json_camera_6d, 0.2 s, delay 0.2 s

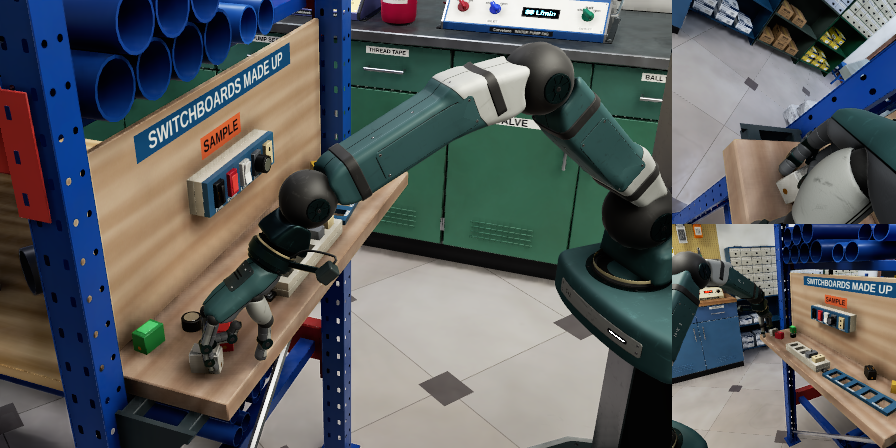R -133 179 1097, 1 89 46, -92 19 -35, 32, tips 15 14 124, 15 79 126, 6 43 74. Base. Camera 1551, -1 -89 -47
{"arm": {"position": [-0.133, 0.179, 1.097], "rotation": [0.394, 0.425, -0.815, -0.919, 0.188, -0.347], "gripper": 0.032, "thumb": [0.015, 0.014, 0.124], "index": [0.015, 0.079, 0.126], "middle": [0.006, 0.043, 0.074]}, "base": [0.000, 0.000, 0.000]}

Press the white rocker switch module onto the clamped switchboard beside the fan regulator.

{"arm": {"position": [-0.130, 0.161, 1.091], "rotation": [0.390, 0.423, -0.818, -0.921, 0.188, -0.341], "gripper": 0.032, "thumb": [0.015, 0.014, 0.125], "index": [0.015, 0.079, 0.126], "middle": [0.006, 0.044, 0.074]}, "base": [0.000, 0.000, 0.000]}
